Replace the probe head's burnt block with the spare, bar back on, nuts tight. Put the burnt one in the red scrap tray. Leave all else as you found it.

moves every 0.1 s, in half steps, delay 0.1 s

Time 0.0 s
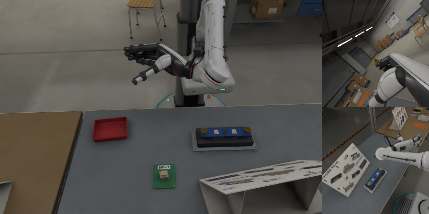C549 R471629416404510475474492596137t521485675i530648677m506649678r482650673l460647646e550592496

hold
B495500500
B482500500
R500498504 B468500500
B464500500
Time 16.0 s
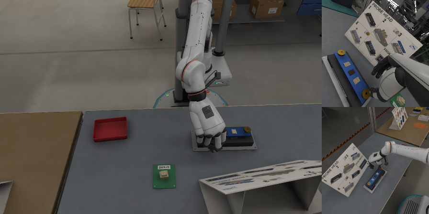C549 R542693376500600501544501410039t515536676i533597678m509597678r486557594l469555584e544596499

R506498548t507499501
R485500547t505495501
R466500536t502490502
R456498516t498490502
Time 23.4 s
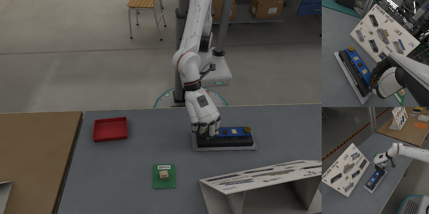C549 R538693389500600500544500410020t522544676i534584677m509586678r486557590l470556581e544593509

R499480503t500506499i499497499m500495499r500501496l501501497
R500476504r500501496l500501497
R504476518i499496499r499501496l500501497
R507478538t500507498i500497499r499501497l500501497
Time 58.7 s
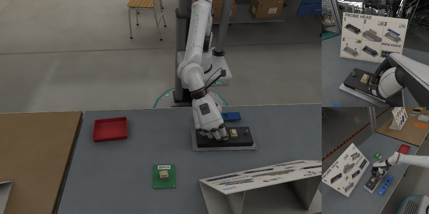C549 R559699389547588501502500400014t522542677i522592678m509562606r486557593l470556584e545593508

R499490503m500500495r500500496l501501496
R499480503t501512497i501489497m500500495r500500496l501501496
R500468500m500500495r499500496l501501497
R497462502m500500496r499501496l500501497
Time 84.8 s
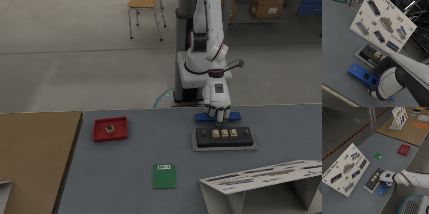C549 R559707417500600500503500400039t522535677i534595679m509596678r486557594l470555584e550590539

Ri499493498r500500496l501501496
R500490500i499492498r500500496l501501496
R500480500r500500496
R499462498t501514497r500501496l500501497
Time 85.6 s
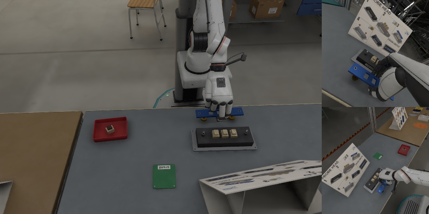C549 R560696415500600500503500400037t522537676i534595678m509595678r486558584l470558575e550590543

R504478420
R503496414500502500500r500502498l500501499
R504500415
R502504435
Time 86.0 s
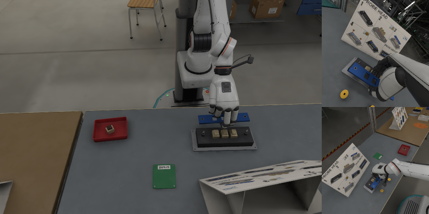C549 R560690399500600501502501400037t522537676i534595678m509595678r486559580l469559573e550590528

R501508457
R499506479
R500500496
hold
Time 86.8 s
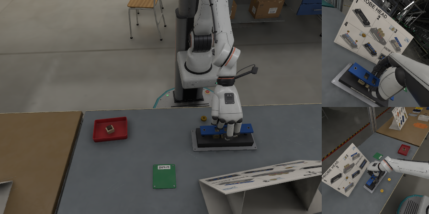C549 R561692388500600500502500400037t522537676i534595678m509595678r486560580l469560572e551591517

R498500501
R498504501500498500500
R498508501
R499510503
R499510503
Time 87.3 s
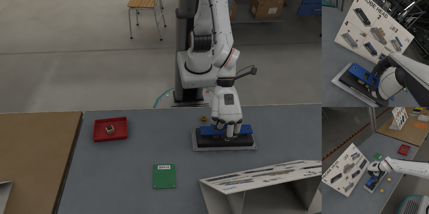C549 R561693388500600500503500400037t522537676i534595678m509595678r486560580l469560572e551591517

R499508503
R501508502
hold
R498498501
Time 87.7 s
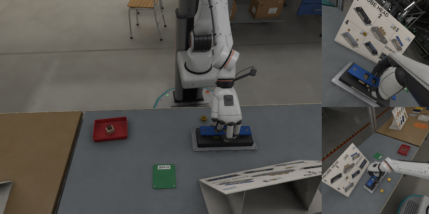C549 R561695388500600500503500400037t521537676i534595678m509595678r486560580l469560572e551591516

hold
hold
hold
hold
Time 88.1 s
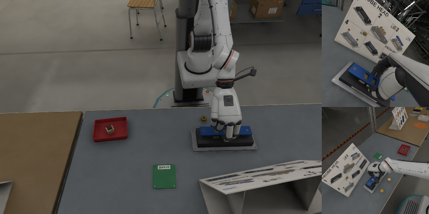C549 R561695388500600500502500400037t522537676i534595678m509595678r486560580l469560572e551591516

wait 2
R501500502i499493499m499493497r499501499
R504504502
R502506503
R495504503
R494502501
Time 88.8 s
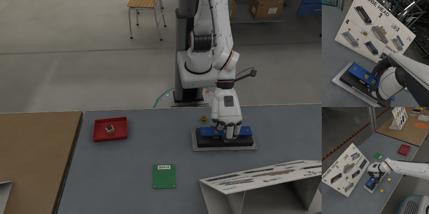C549 R561696388500600500503500400037t522537676i533595678m508595678r485561579l469560572e551591516

R499500498
R500498500
R500498504
R499500506
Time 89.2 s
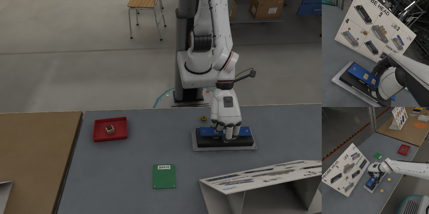C549 R561696388500600500503500400037t522536676i533595678m508595677r485561579l469560572e551591516

R499500503
R500502500
R500506500
R498506501
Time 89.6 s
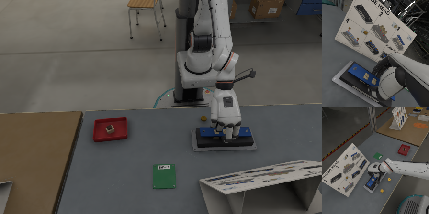C549 R561697388500600500503500400037t522536676i534595678m508595677r485561579l469560572e551591516

hold
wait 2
R501498502
R504498502
R501498502
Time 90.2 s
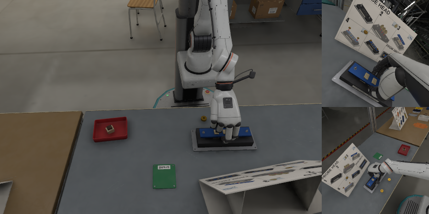C549 R561698388500600500503500400037t522536676i534595678m508595677r485561579l469560572e551591515

R494500501
hold
R499500498
R500500500
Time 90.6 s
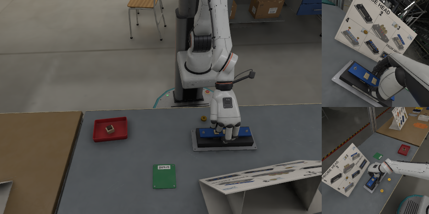C549 R561698388500600500503500400037t522536676i534595678m508595677r485561579l469560572e551591515

R501500506
hold
R499498503
R500500500
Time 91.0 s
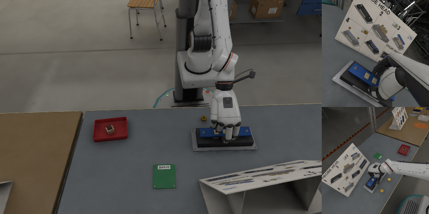C549 R561698389500600500503500400037t522537676i533595678m508595677r485561579l469560572e551591516

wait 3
R498498501t500507499i500497499m500497499
Rt501500500i500499500m500499500
Rt500499500i500501500m500501500
hold
hold
R499496503
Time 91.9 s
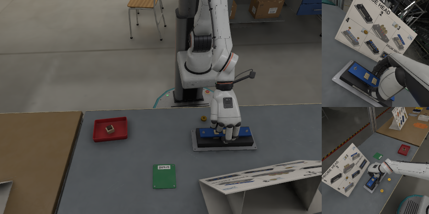C549 R561698388500600500503500400041t522534677i534596678m508596677r485561579l469560572e551591515

R499490503t500501500
R500480500t500502500i500499500
R500470500t500501500m500499500
R501466506
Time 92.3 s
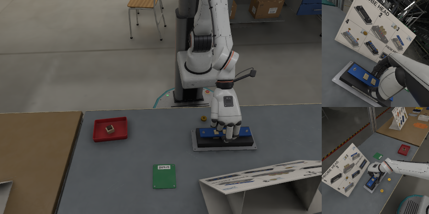C549 R561695388500600500503500400040t522535677i534596678m508596677r485561579l469560572e551591516

R510472524500494500500t500501500i500501500r501498503l499499502
R522478547500486500500m500501500r501497509l500497507
R533488569500478500500r501499507l500498504
R543496584500472500500m501501500r500499504l502498506
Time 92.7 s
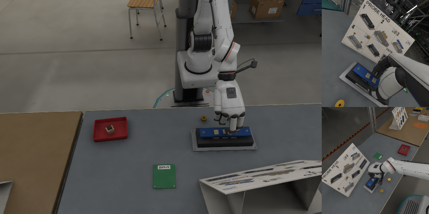C549 R564690395500600500510500400039t522536677i534596678m508596677r486558586l468557577e551590523

R543506588502468499500r499500503l502499505
R542518587502466499500l501499505
R533542564502470499500r500500503
R523562545503474498500r500500503l500500502
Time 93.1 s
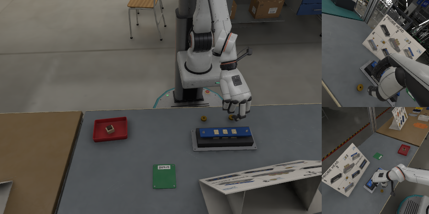C549 R574692414499600498533499406039t522536677i534597678m509597677r486558590l470556583e550590538

R511560521502482496500r500500503
R503544508502490496500
R499522503r500499502
R498508501
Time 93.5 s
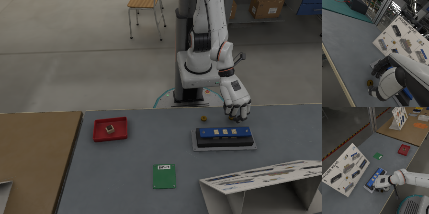C549 R576703418499600499544500410039t522536677i534597678m509597678r486558593l469556584e550590536

R498500501500500500500
hold
hold
R499510503
R499520503
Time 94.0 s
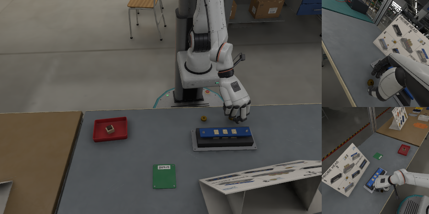C549 R576704418500600500544500410039t522536677i534597678m509597678r486557594l469556584e550590535

R501522502
R500518500
hold
R498502501
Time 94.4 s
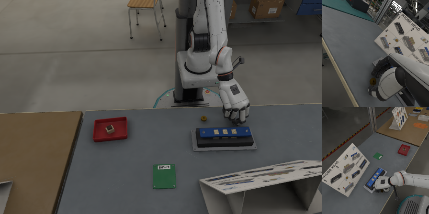C549 R576709418499600500544500410039t522536677i534597678m509597678r486557594l469556584e550590533

hold
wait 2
Rt499505500i500495500m500496500
hold
Rt500505500i500495500m500496500
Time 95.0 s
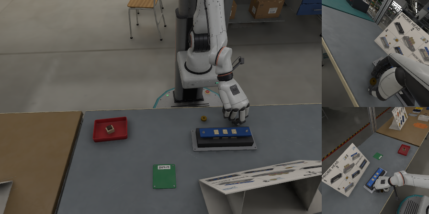C549 R576709418499600500544500410034t521539677i534594678m509594678r486557594l469556584e550590533

Rt500504500i500495500m500496500
Rt500504500i500495500m500496500
Rt500504500i500494500m500496500
Rt500504500i500494500m500496500
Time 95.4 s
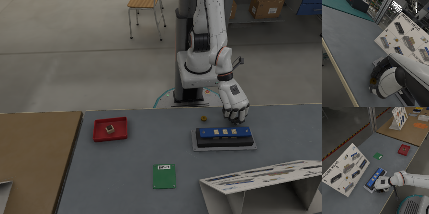C549 R576709418500600500544500410023t521544677i534587678m509589678r486557594l469556584e550590533

Rt500499500i500494500m500496500
Ri500499499m500495500
Rt500505499i499498499m500500499r500500499
Rt501511498i499498499m500500499r500501497l501500497
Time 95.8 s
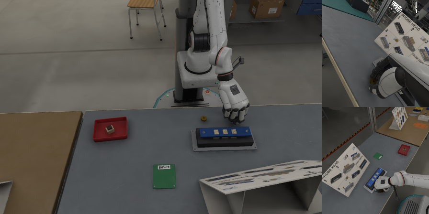C549 R576709418500600500544500410020t521543677i534583678m509585678r486557594l469556584e550590533

Rr500500496l501501496
R500496500t501508498i499496499m499497499r500500496
R500488500i499495499r500500496l501501496
R500474500r500500496
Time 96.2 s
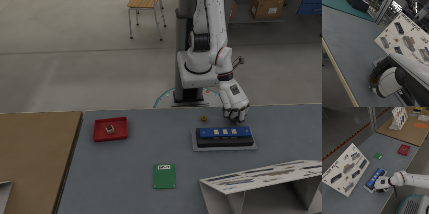C549 R576708418500600500544500410018t521547677i534584678m509587678r486557589l470557580e550590533

R499458498m500497499r500501496l500501497
R500442496r500501496l500501497
R501428487t501508498i499494498r500501496l500501497
R506430472t501509498m500497499r500501496l500501497
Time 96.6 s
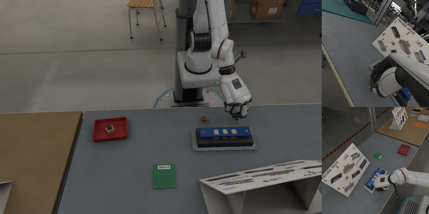C549 R576698417500600499544500410017t521547677i534584679m509587677r486558584l470558576e550590537

R511440453m500496499l500501497
R513462438t501510497i499494498r499502498
R516482427
R520496422r499502499
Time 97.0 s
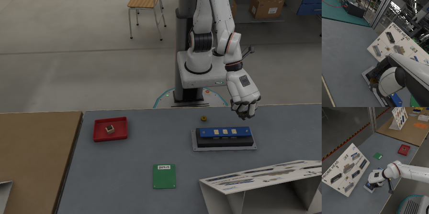C549 R579687406499600500544501410017t521547677i534584678m509586678r486559580l469559573e550590533

R520500422
R515506437
R509512457
R505512478496500498500
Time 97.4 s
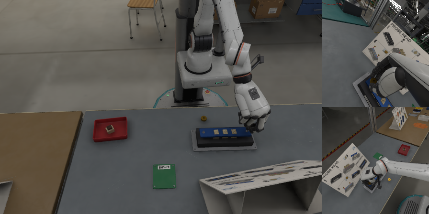C549 R583688390499600501544502410017t521547676i534584678m509586678r486560580l469559572e552591516

hold
R498498501
hold
hold
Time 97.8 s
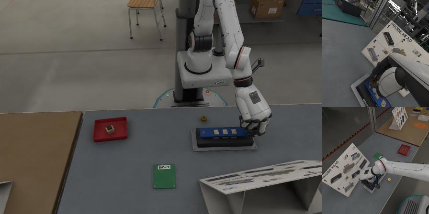C549 R583689389500600500544500410017t521547676i534584678m509586678r486560580l469559572e553592513

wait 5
R499498503
R498500504
R498504504
R498506504
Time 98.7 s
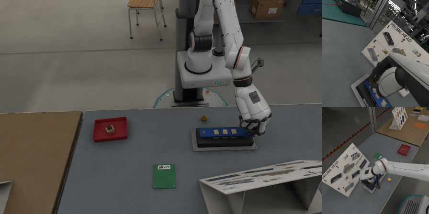C549 R583690389500600500544500410017t521547676i534584678m509586678r486560580l469559572e552591513

R499508503
R498510501
R498510501
R498510501500502500500
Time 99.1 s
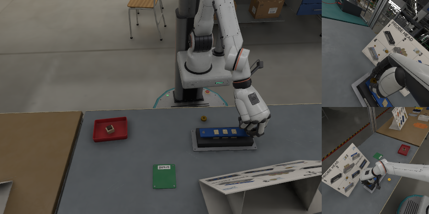C549 R583692389500600500544500410017t521547676i534584678m509586678r486560580l469559572e552592513

R498498501500500500500
hold
hold
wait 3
R498498501500516500500
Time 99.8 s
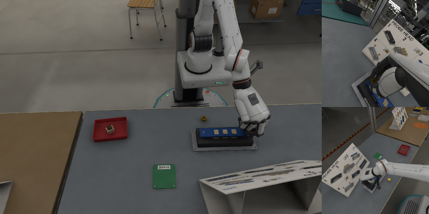C549 R583692389500600500544500410017t521547676i534583678m509586678r486560580l469559572e553592513

R498498501500532500500
R499498503501538502500
R498498501499530503500
R498498501498514501500
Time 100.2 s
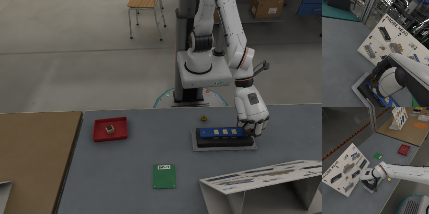C549 R583692389501600500530500404017t521547676i534583678m509586678r486560580l469559572e553591515

R498498501498504501500
hold
hold
Rt501505499i499497499m500498499
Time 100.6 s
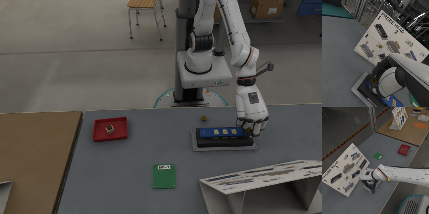C549 R583692389500600499519499402017t521547676i534583678m509586678r486560580l469559572e553591516

R498496501t500501500i500499500m500499500
R499496498t500499500i500501500m500501500
R499498498502498499500t500499500i500502500m500502500
R501500494502486499500t500499500i500503500m500503500
R502502492500472500500t500498500i500503500m500503500
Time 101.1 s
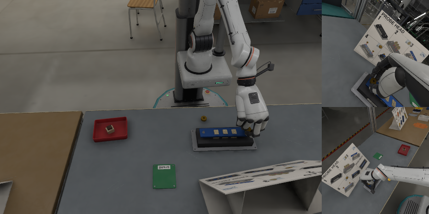C549 R583692389500600500520500402021t521544677i534585678m509587678r486560580l469559572e553591515

R502502492500466500500t500493499i500509500m500507500r500498503l500499502
R501500494499468498500t500492499i500510500m500508500r500499505l500499505
R500500496499480498500t500493499r500499504l501496506
Rr500498509l501498507
